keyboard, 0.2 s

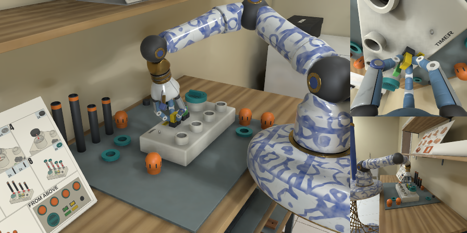R -19 516 1043, 18 95 27, -84 0 55, 14, tips 0 -21 148, 10 7 148, -9 7 148. Base. Camera 1433, -1 45 89, 100 2 0

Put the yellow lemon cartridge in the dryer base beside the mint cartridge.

> z9 thumb 0 -5 0 index 2 3 0 middle -2 3 0
